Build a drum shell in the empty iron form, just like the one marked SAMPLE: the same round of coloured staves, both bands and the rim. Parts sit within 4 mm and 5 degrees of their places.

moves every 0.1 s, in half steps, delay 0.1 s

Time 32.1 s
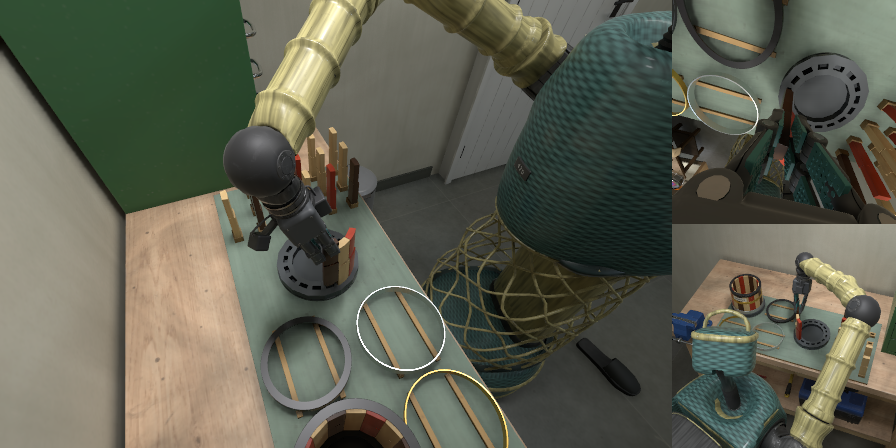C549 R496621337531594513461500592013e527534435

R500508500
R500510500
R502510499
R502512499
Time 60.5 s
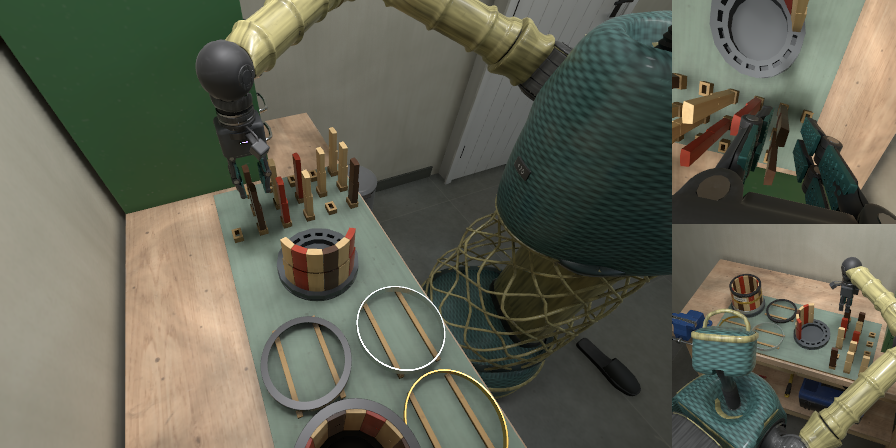C549 R458618378500600500408500461037e521547480

hold
hold
hold
R499512498
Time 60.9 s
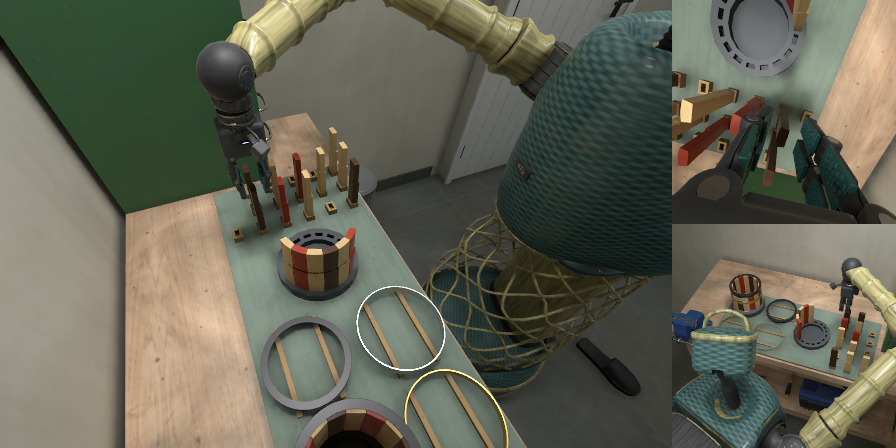C549 R459618378500600500408500461037e521547480

R497524499500502500492
R497532499
R498530501500500500500
R502524499
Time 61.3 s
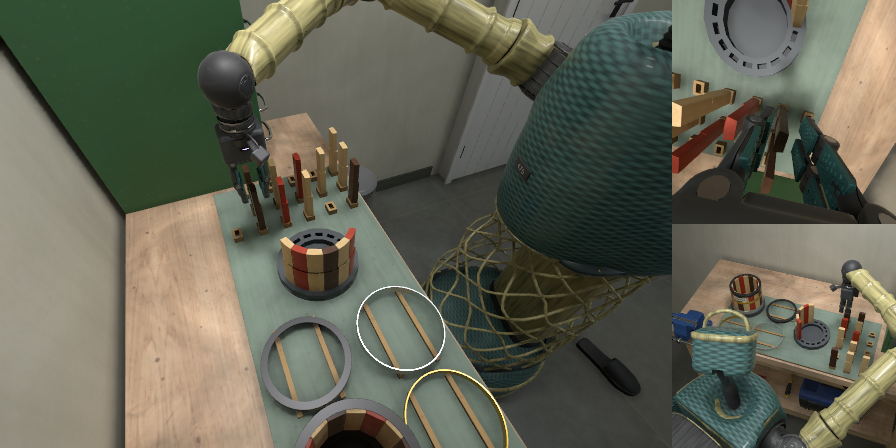C549 R458623378500600500408500462029e520549480

R502514499500500500478
hold
hold
R500500500
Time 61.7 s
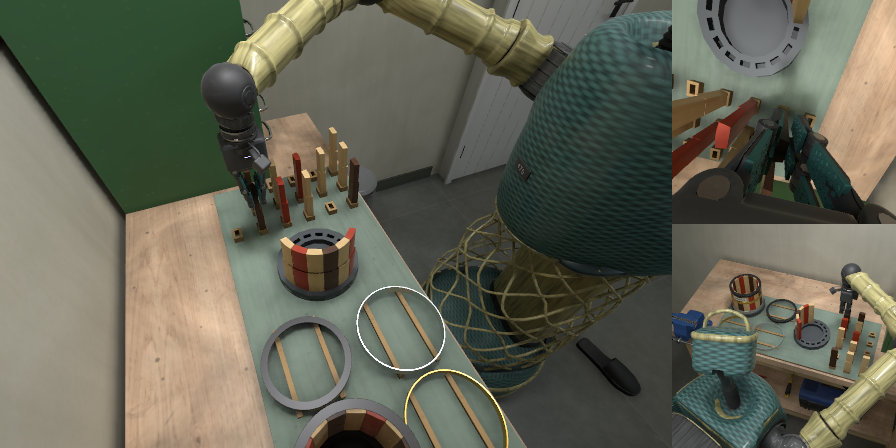C549 R458626378500600500408500461013e519551480

R500496500
R500478500
R502456499500502500500
R504444495500516500500
R507444489500534500500
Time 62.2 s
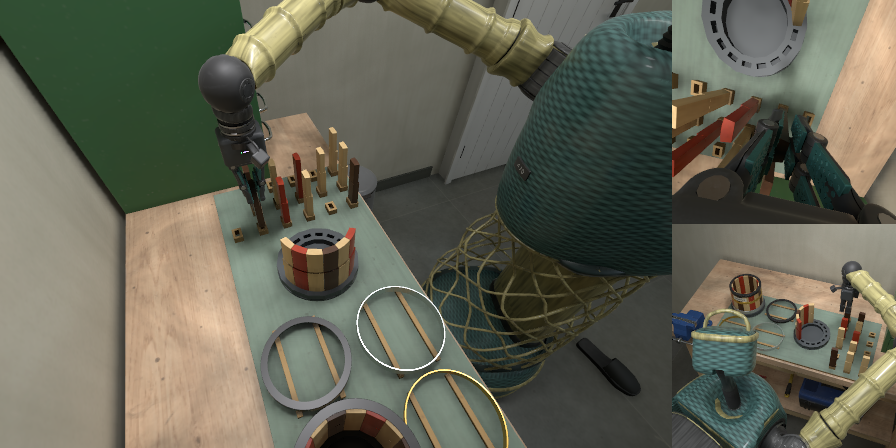C549 R458622378500600500407500462013e520548480

R509456483500558500500
R510470482500578500500
R512482481500588500500
R514486480500590500500e518456471
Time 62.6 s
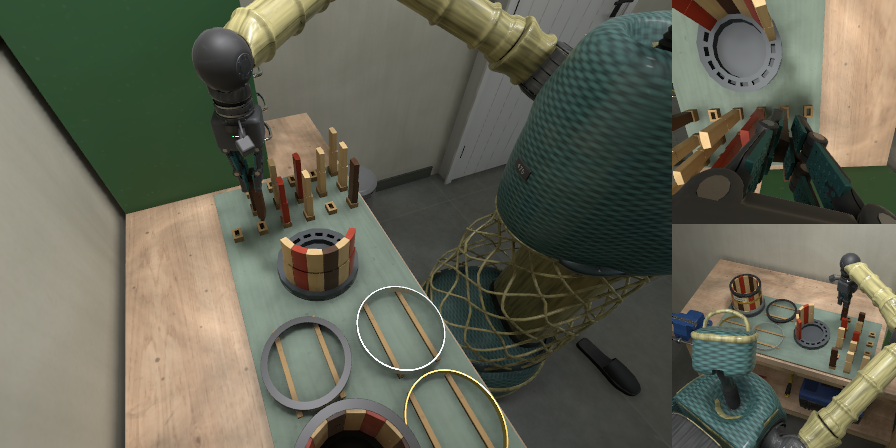C549 R460613375500600500400500502013e523541477

R515490477500590500500e518456468
R515490475500590500500e517462469
R515494475500590500500
R515496477500590500500
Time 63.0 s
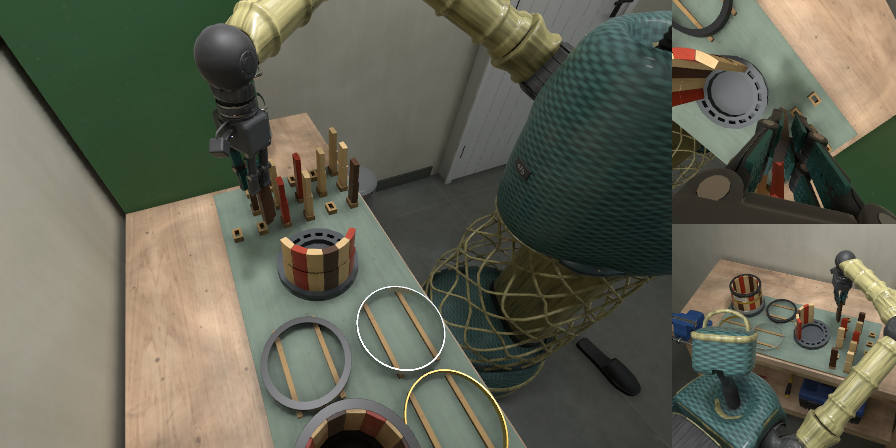C549 R463610370500600500423500564013e526532471

R516496476500590500500
R518496475500590500500
R516498476500590500500
R514500476500590500500
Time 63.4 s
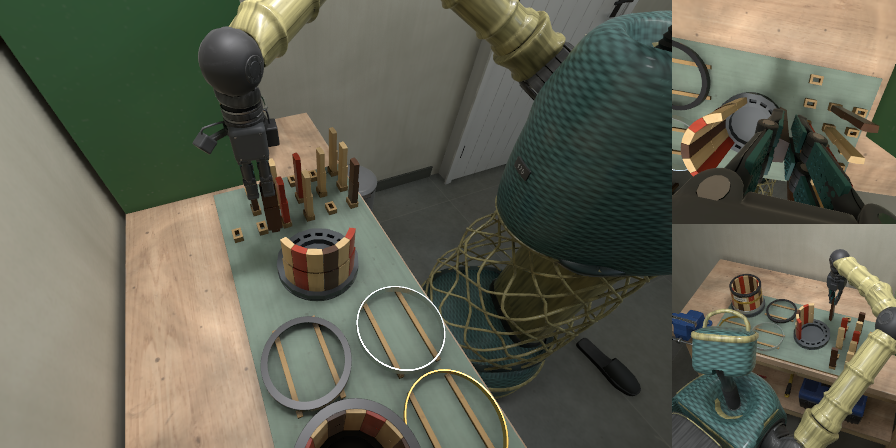C549 R466610365500600500480500598013e530525463

R515502475500590500500
R516502476500590500500e532458451
R516504476500590500500e532460448
R516504476501590502500
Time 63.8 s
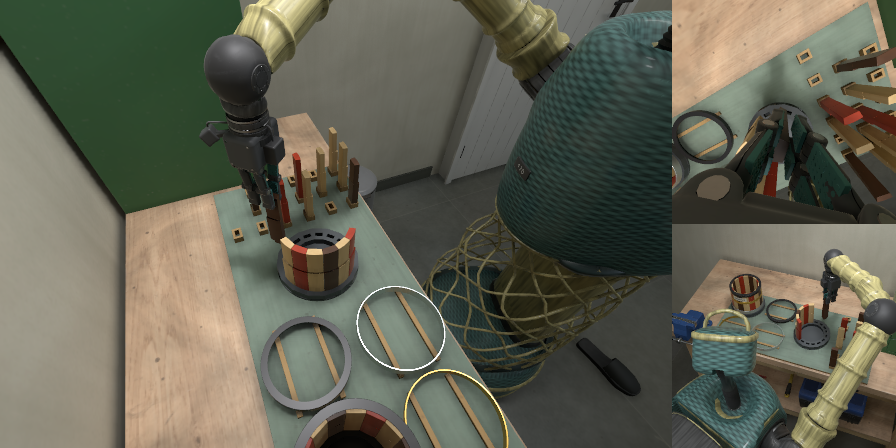C549 R469611360501600500546500589013e535517454

R517514474501584502500e521480457
R518522471500574500500e504500472
R513534478500546500500e494510482
R507540489e491512489
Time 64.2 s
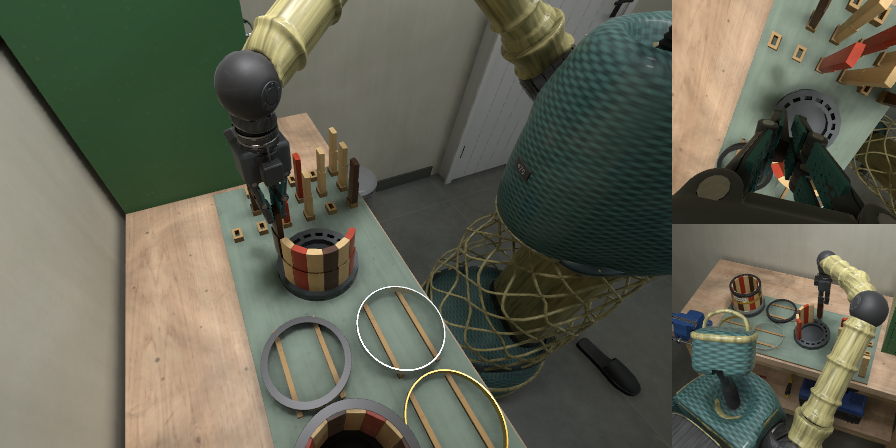C549 R473613355500600500589500546013e539513445

R502526496
R502508499
hold
hold
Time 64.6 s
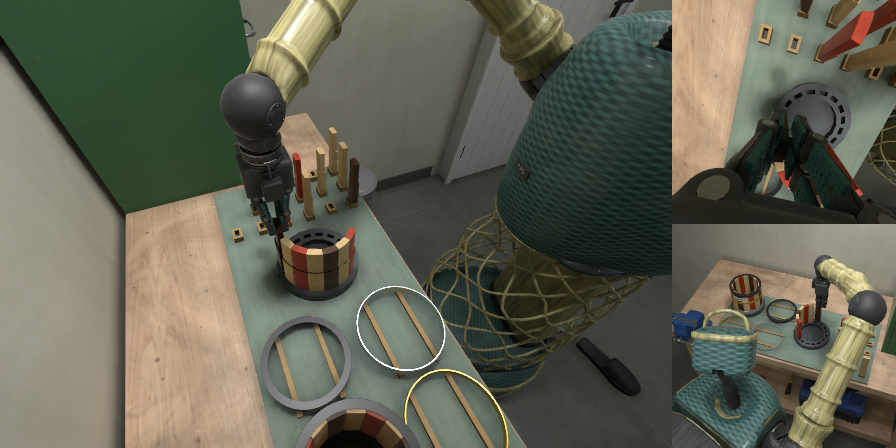C549 R473619353500600500592500539013e538515443

R502500499
R505502497
R509502495
R508502493
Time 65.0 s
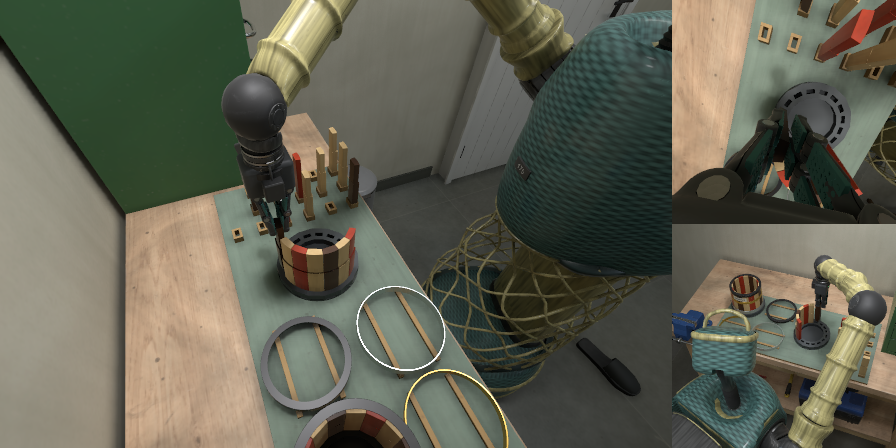C549 R474619353500600500592500539013e538515443

R504502495
R502504499
R500506500
R500506500
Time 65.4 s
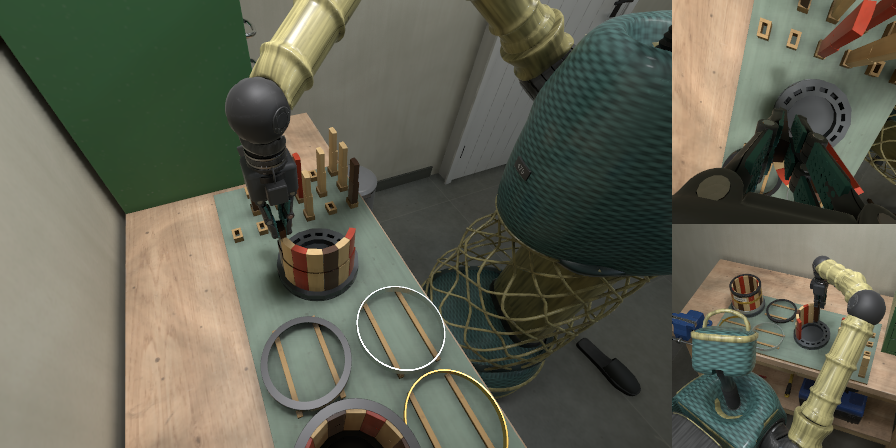C549 R475620352500600500592500539013e538515442

R500508500
R500508500
R502510499
R502510499
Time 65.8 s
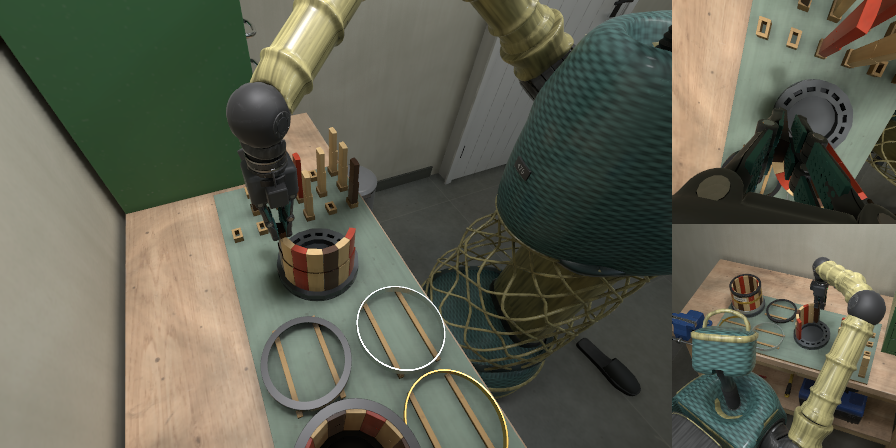C549 R475622352500600500592500539013e538515442

R500510500
R500510500
R500510500
R502508499
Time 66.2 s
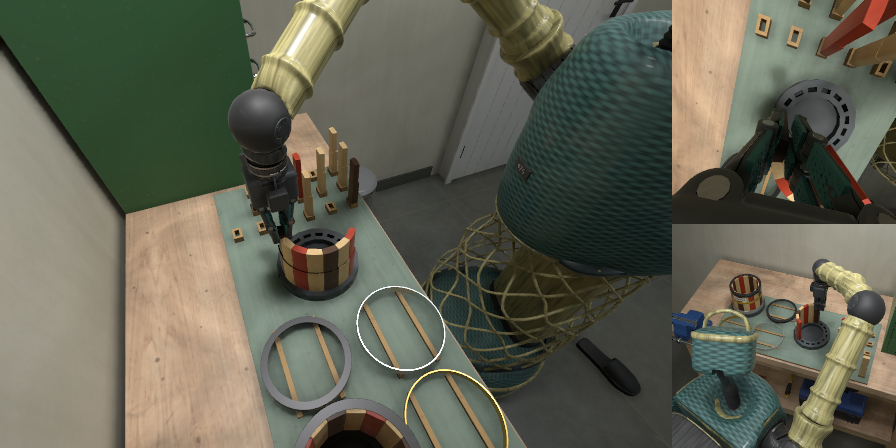C549 R475624352500600500592500539013e537516442

hold
hold
R500500500499500498514
hold
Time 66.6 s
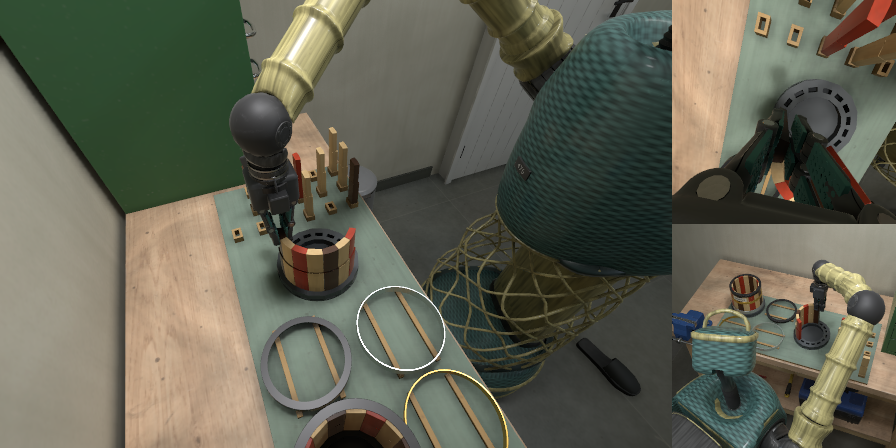C549 R475625352499600501592500539013e537517441

hold
hold
R502498499500500500510
R500478500
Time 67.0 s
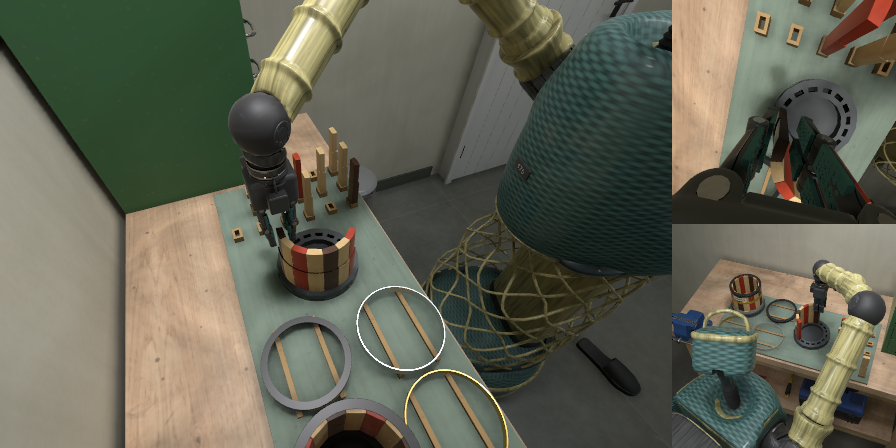C549 R475625352500600500592500539027e537517442

R501450502
R507436528
R513444565
R515464593
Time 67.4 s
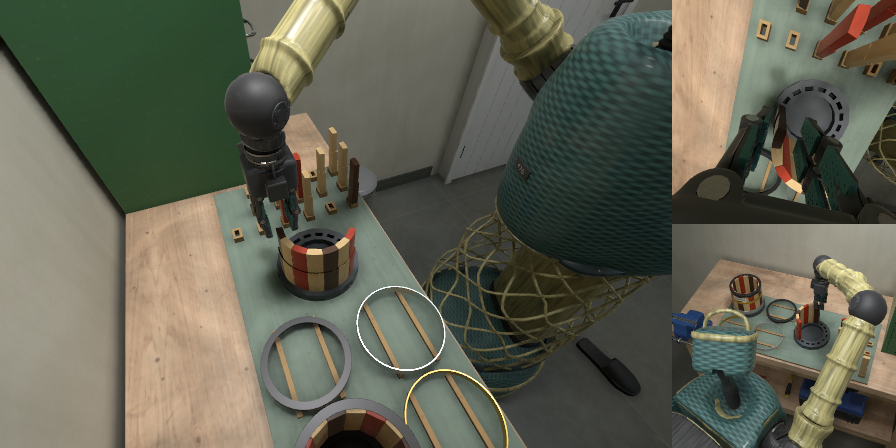C549 R475617354500600500592500539037e539513445

R518486605
R520500609
R520504609
R518506601e527482577
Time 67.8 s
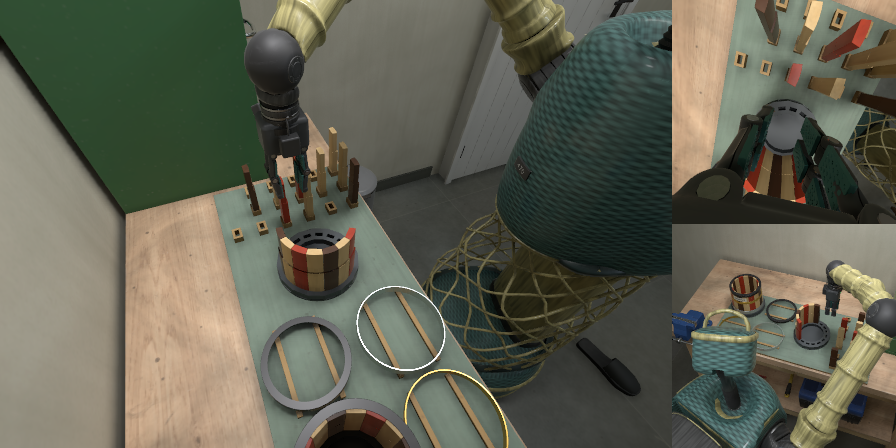C549 R479613375500600500592500539037e545506464

R517512588
R514520566
R508530544
R503524521
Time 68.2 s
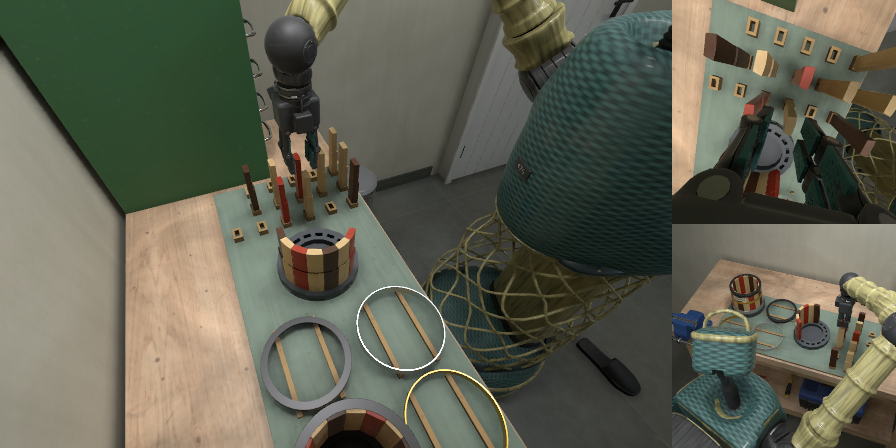C549 R483615394500600500592500539037e550504479

R501510506
hold
hold
R503512498
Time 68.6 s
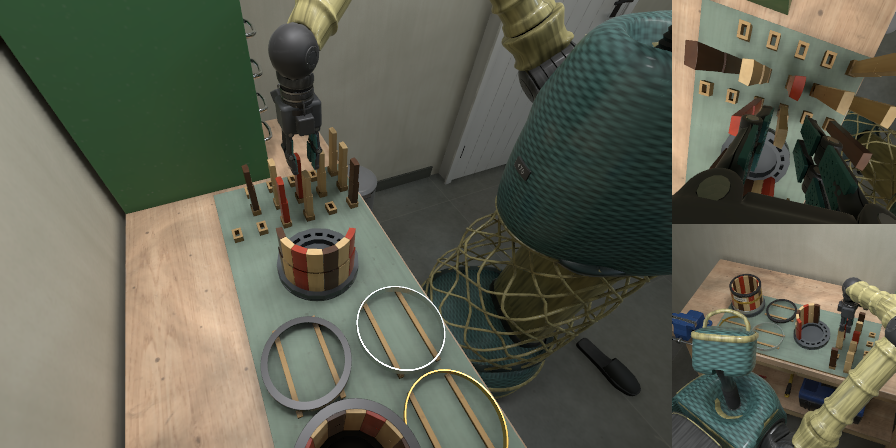C549 R484618397500600500592500539037e549504481

R504526495500500500492
R504534495
R501532497
R500524500
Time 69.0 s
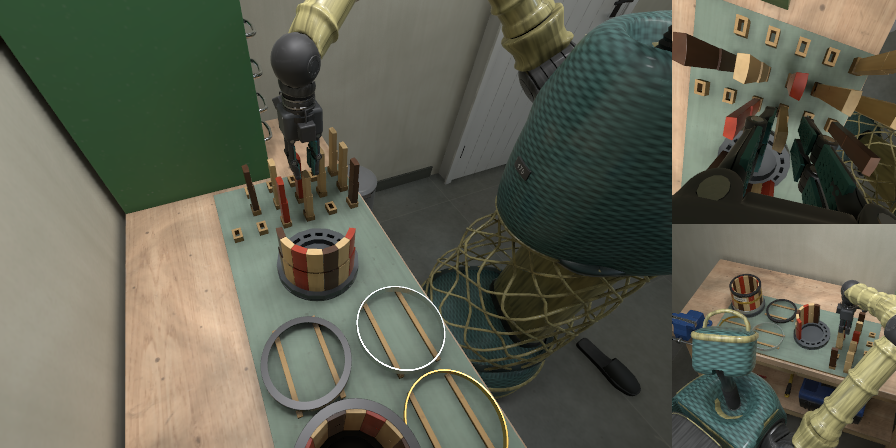C549 R484623397500600500592500539029e548506479

R500514500500498500478
R502506499
hold
hold
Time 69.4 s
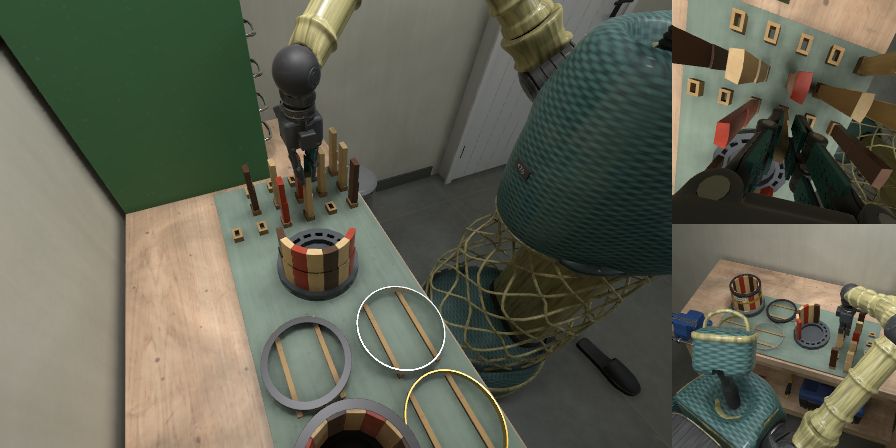C549 R484626397500600500592500540013e546507479

R500496500
R500476500
R502452496500502500500
R517430478500508500500
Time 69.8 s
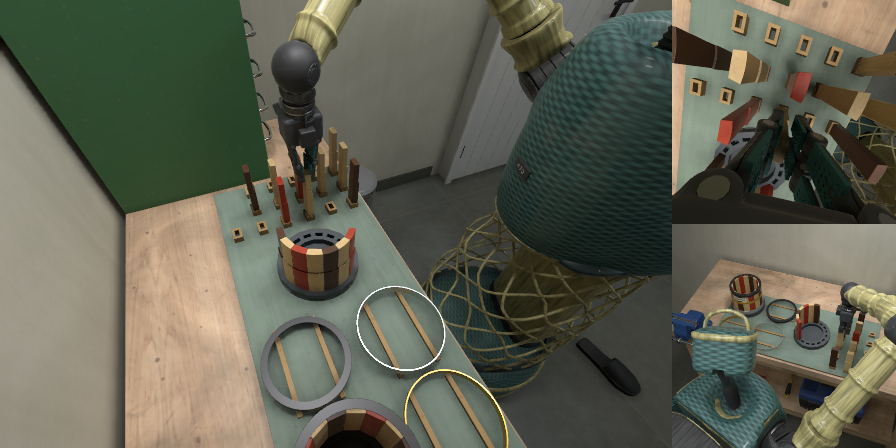C549 R484623397500600500592500540013e547506479

R536424455500514500500
R558444426500524500500
R575472407500532500500
R580492399500534500500
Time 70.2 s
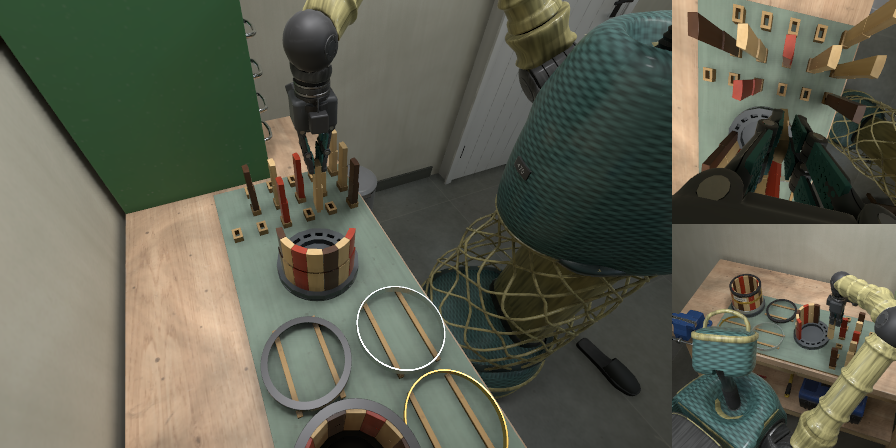C549 R493610385500600500596500526013e554498474

R580500399499534498500
R571516412499528498500
R558530429499520498500
R535542456499512498500
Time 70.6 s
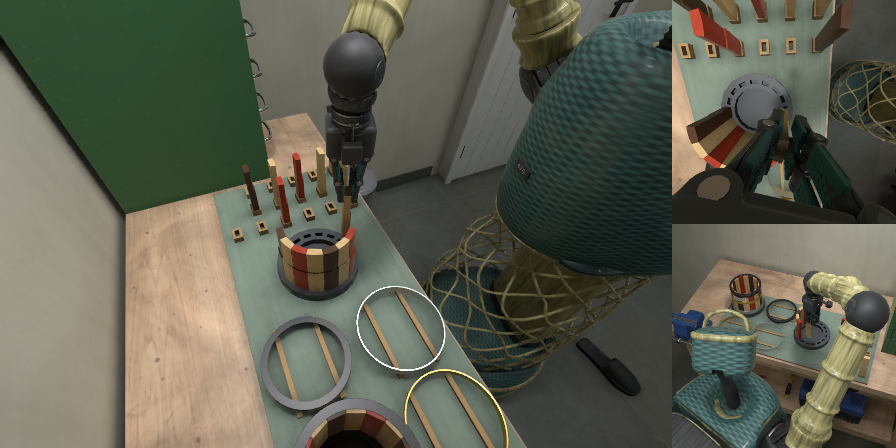C549 R509612365500600501600500504013e562491455

R514544480
R504528495
hold
hold
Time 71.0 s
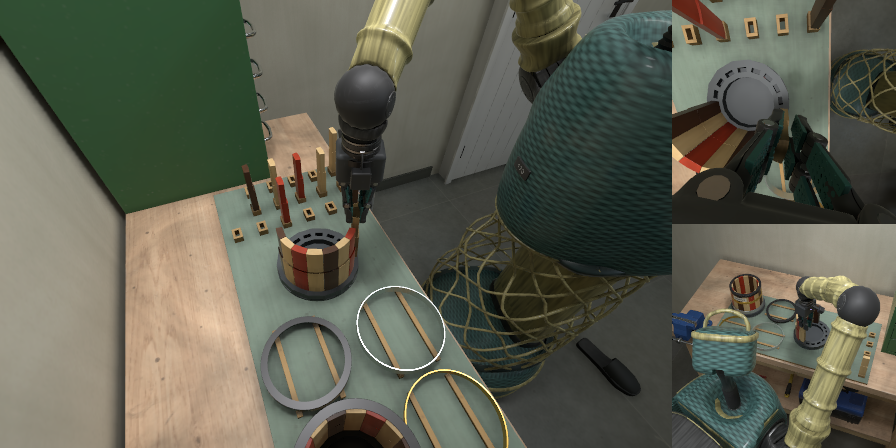C549 R512619361501600500600499500013e561492447

hold
hold
R496502498
R494504494
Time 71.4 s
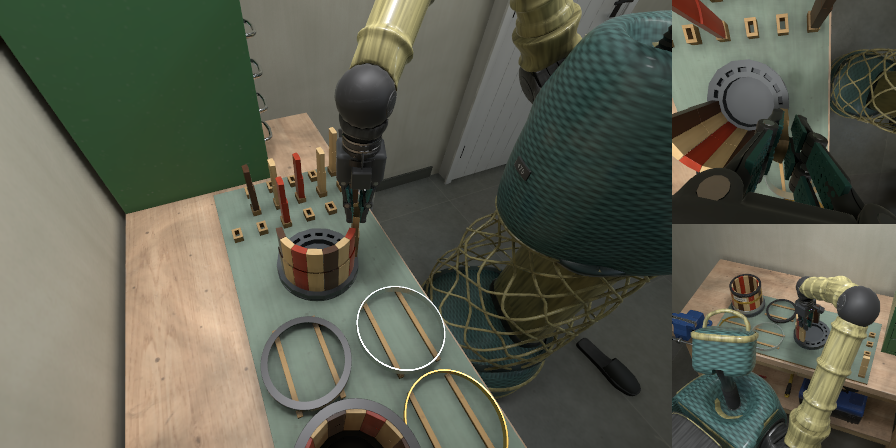C549 R512619361500600500600500501013e561492447

R493504492
R495504496
R499504498
R500504500
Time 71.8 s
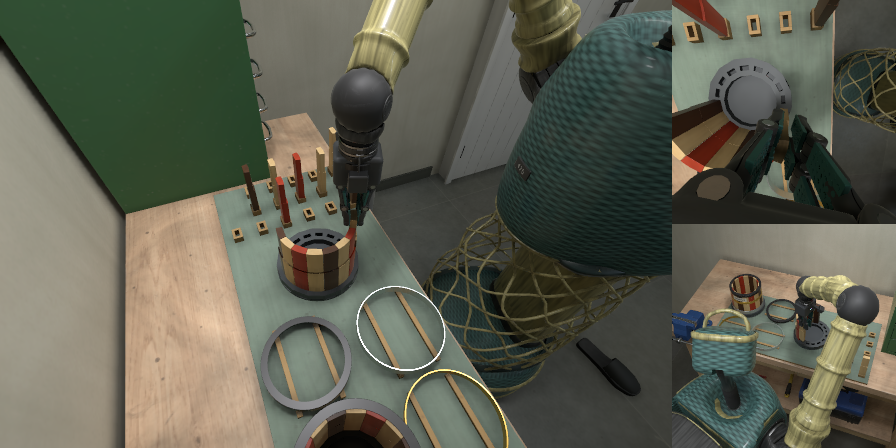C549 R511620360501600500600499501013e560493446

R500506500
R500508500
R500510500
R500512500
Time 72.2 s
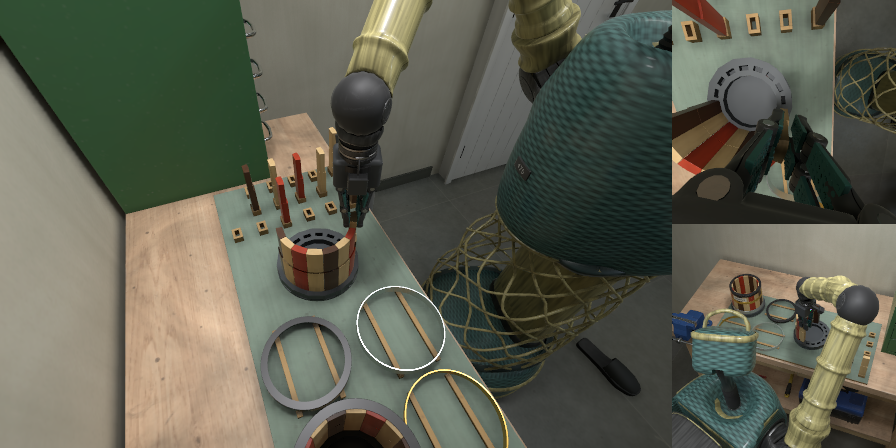C549 R511621360501600500600499501013e559494445

R502512499
R502510499
R500510500
R500510500
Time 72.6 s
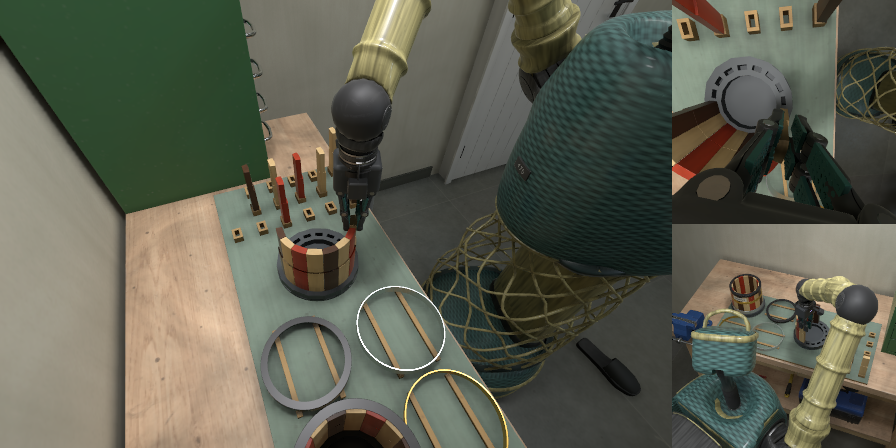C549 R511624360500600500600500501013e558495444

R500508500
R500504500
hold
hold
R500500500500500500514
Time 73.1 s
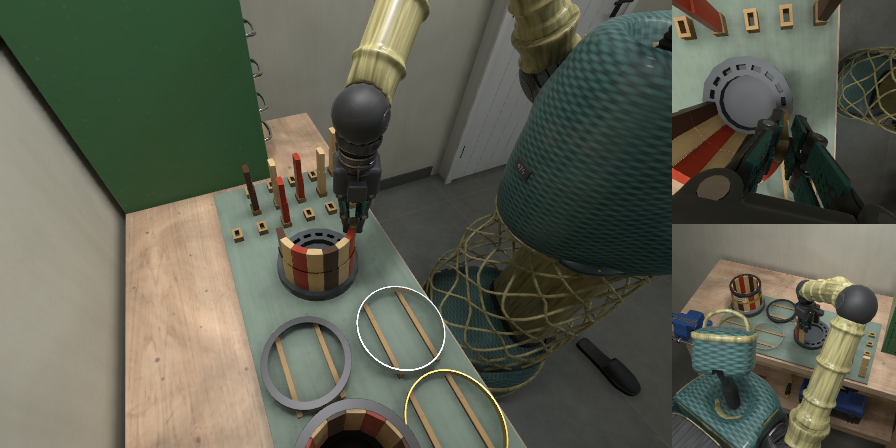C549 R511625360500600500600500501013e558495444

hold
hold
hold
R500492500500500500510
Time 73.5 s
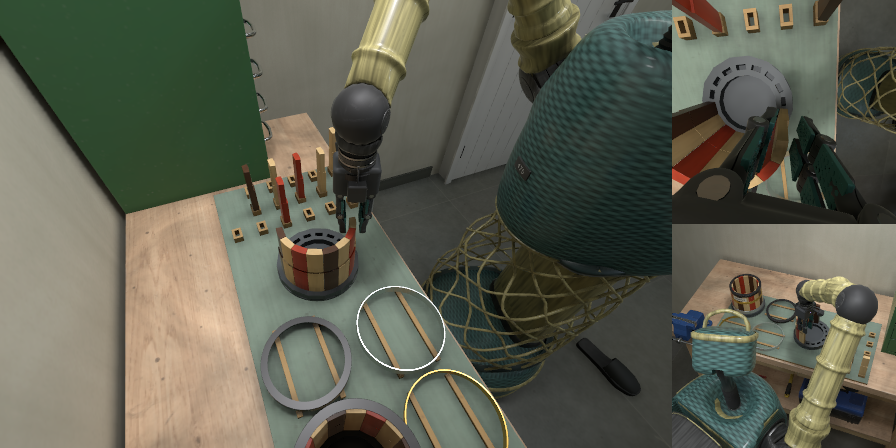C549 R511625360500600500600500501027e558495444

R501466502
R502440511500498500500
R504438546500492500500
R503454584500482500500
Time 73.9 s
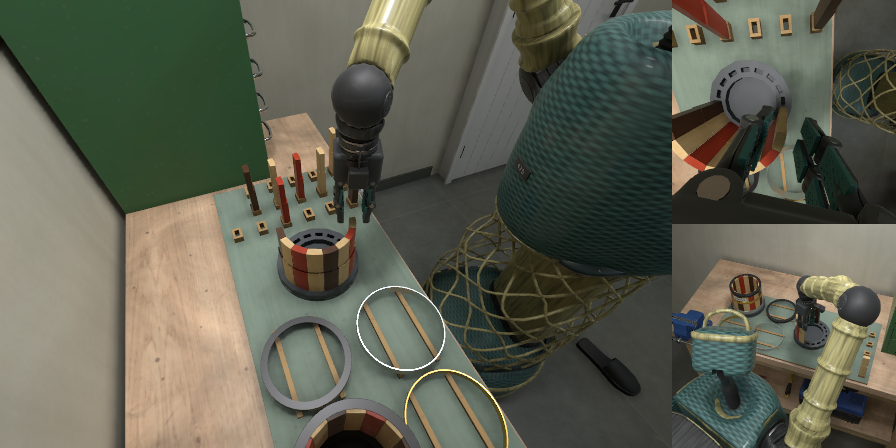C549 R511617362500600500600500502037e560493447

R501478608500474500500
R501494616500470500500
R503502615502470499500
R503504612502470499500
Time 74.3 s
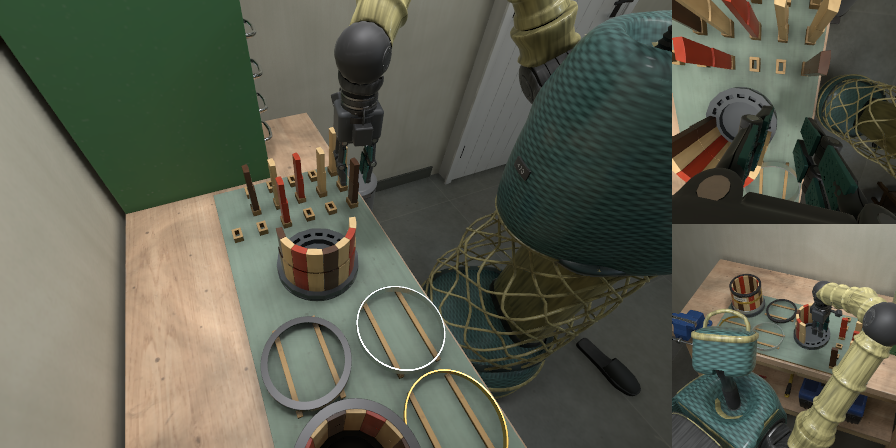C549 R512613385500600499598500521037e564490469

R503508603502474499500
R503516589502478499500
R502526562
R501530537503496501500
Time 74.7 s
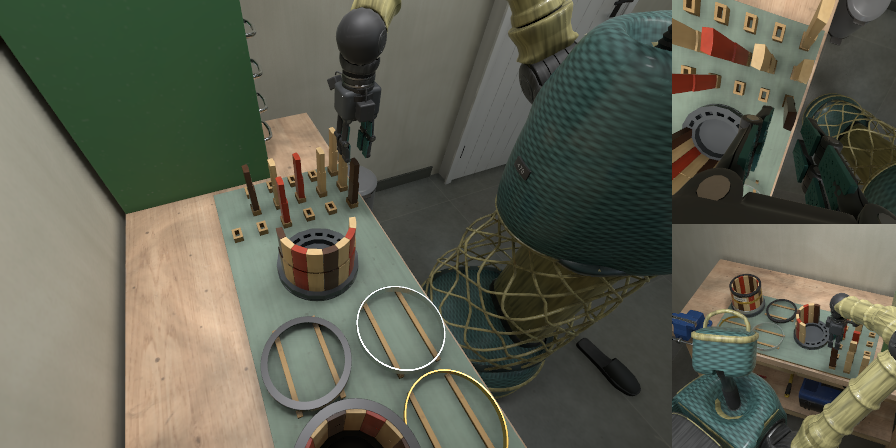C549 R513615405500600499592500538037e566493491

R500520516
hold
R500498500500500500500
hold
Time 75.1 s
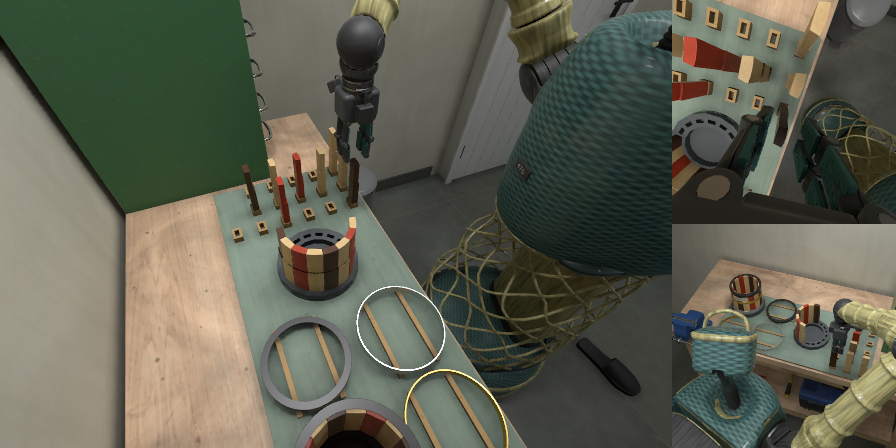C549 R513618409500600500592500539037e566495494

R502502499
R502514499
R500526500500500500492
R500532500
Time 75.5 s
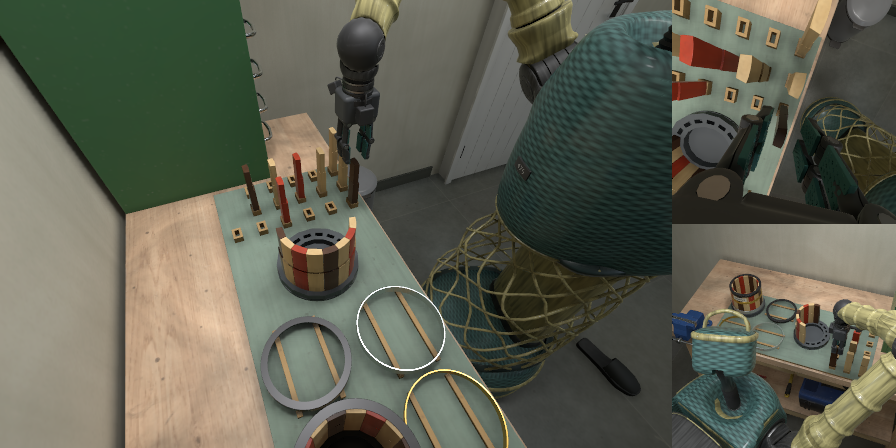C549 R513620409500600500592500539037e565495494

R500532500
R502522499
R502512499500500500478
hold
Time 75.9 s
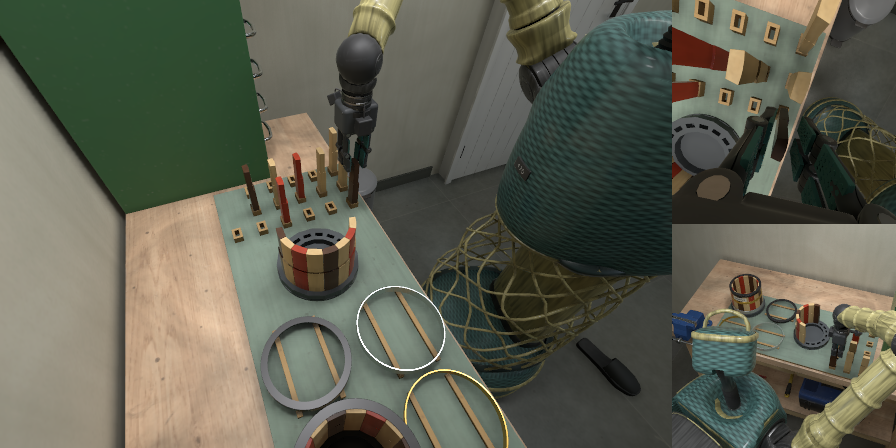C549 R513626409500600500592500539029e562496492

R500502500
hold
R500496500
R500478500
R500454496
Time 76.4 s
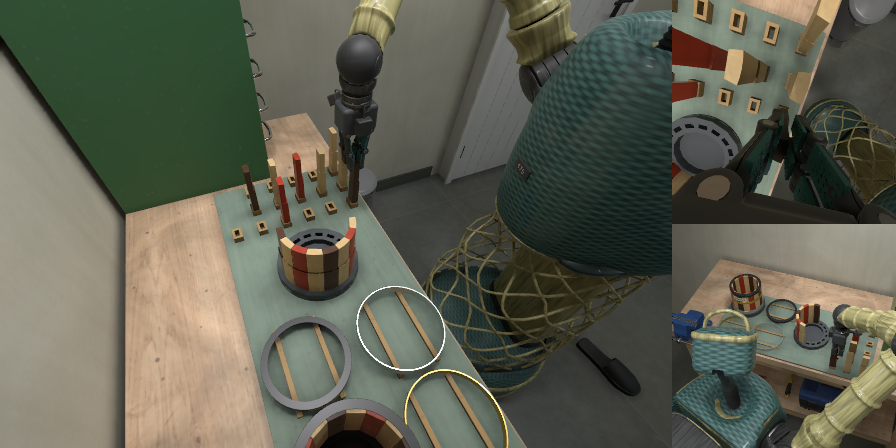C549 R513626409500600500592500539013e562497492

R499430475
R497426448
R491448415
R488474389
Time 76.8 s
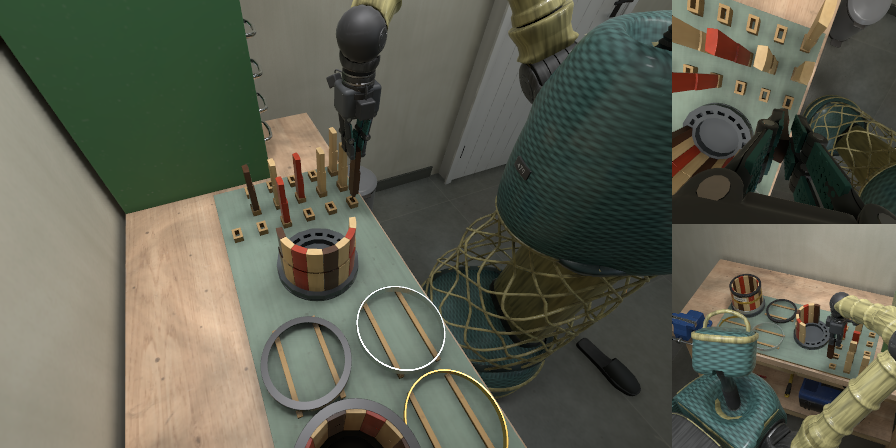C549 R512612402500600500592500539013e566493491

R488494377
R490504381
R491518398
R494532422
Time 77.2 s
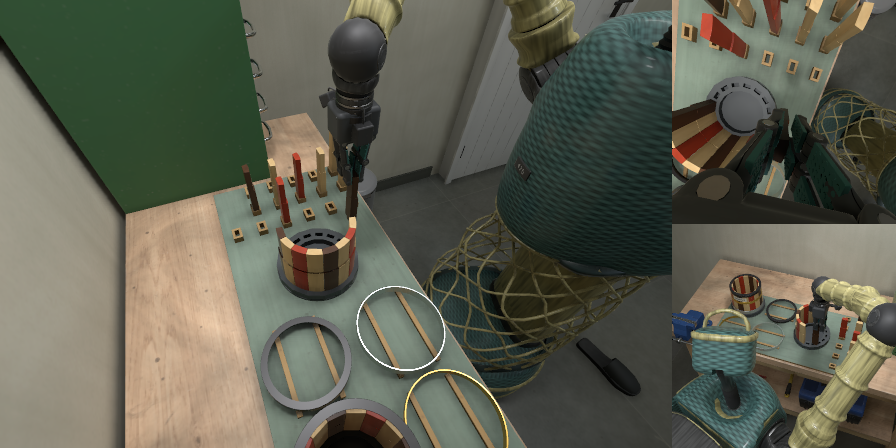C549 R509611377500600501592499539013e560493471

R496542454
R499542482
R501524497
hold
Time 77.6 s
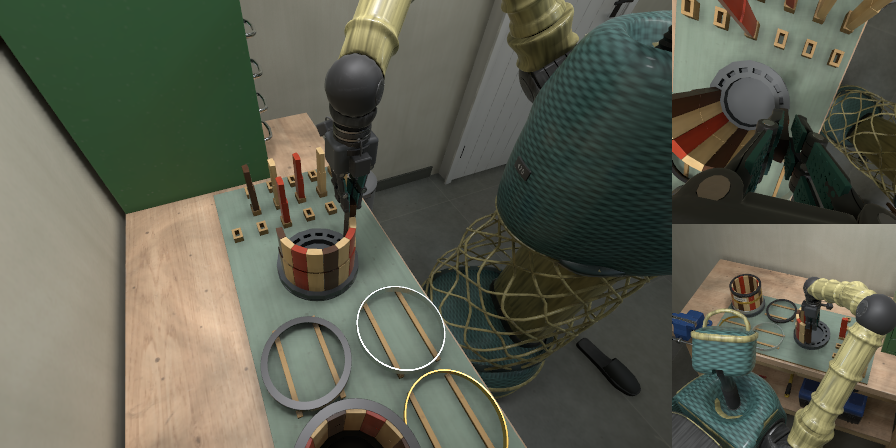C549 R509619368500600500592499539013e554497459

R500500500
hold
hold
hold
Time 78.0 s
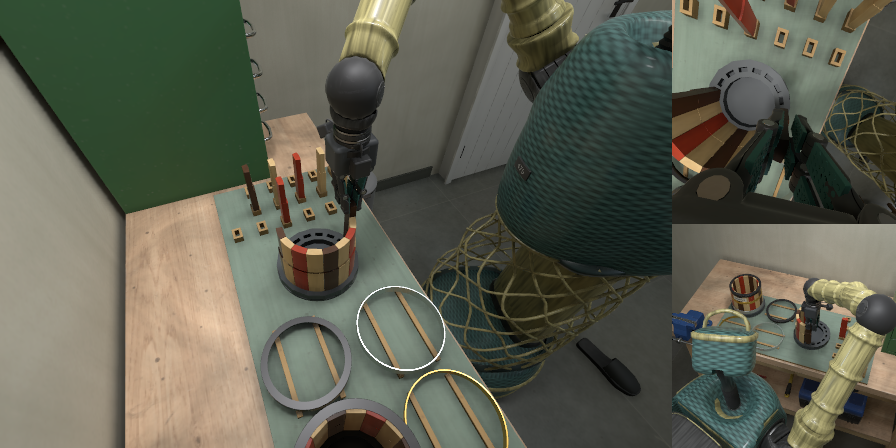C549 R509619368500600500592500539013e554497459

R499500498
R499502494
R498504489500502500500
R498504492
R501504497
